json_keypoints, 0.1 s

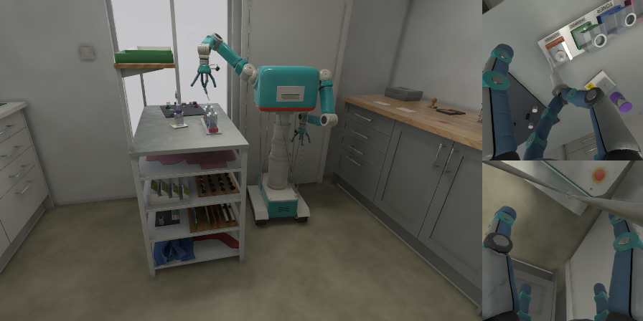R 130 -214 579, -1 0 -100, 98 -21 -1, 126, tips 0 -73 123, 72 0 123, 0 72 123, -72 0 123. L -143 576 1079, -11 3 -99, -90 -42 9, 1, tips 0 8 122, 75 0 122, 0 -7 122, -85 0 118. Base. Camera -1876 575 1356, 90 -13 -42, -13 -99 2
{"right": {"points": [131.5, -214.2, 699.3, 59.1, -199.1, 579.8, 201.9, -229.8, 578.7], "thumb": [0.0, -72.6, 123.2], "index": [72.4, 0.0, 123.3], "middle": [0.0, 72.4, 123.3], "ring": [-72.4, 0.0, 123.3]}, "left": {"points": [-129.4, 572.3, 1198.2, -152.4, 571.4, 1079.9, -133.0, 580.5, 1078.0], "thumb": [0.0, 7.7, 122.3], "index": [75.0, 0.0, 121.9], "middle": [0.0, -7.1, 122.1], "ring": [-84.7, 0.0, 117.8]}, "base": [0.0, 0.0, 0.000]}

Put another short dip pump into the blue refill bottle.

{"right": {"points": [131.4, -214.1, 699.5, 59.0, -199.1, 580.0, 201.8, -229.7, 578.9]}, "left": {"points": [-177.7, 549.0, 1199.0, -207.1, 549.2, 1082.2, -190.9, 560.8, 1079.9], "thumb": [0.0, 2.0, 119.3], "index": [75.1, 0.0, 121.8], "middle": [0.0, 0.0, 118.2], "ring": [-84.9, 0.0, 117.6]}}
